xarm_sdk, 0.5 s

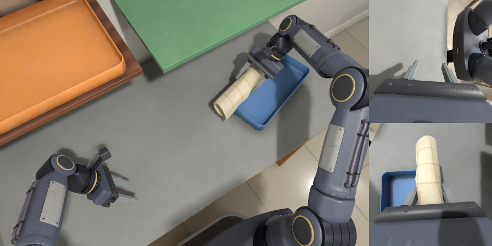R 537 -350 94, 0 61 -80, 95 25 19, 58. L 411 163 101, -37 -51 -78, -91 2 42, 60. Base. Camera 195 101 916, 36 -21 -91, -52 -85 -1
right.set_servo_cartesian([537.5, -350.4, 94.0, 166.9, -35.2, 112.4])
right.set_gripper_position(446)
left.set_servo_cartesian([410.8, 163.2, 101.2, 151.4, -27.8, -77.1])
left.set_gripper_position(460)
base.move(0.0, 0.0, 0.0)

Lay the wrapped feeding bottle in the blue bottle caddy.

right.set_servo_cartesian([505.6, -409.7, 94.0, 167.8, -35.5, 115.0])
right.set_gripper_position(312)
left.set_servo_cartesian([410.8, 162.8, 101.3, 151.4, -27.8, -77.1])
base.move(0.1, -0.1, 0.0)
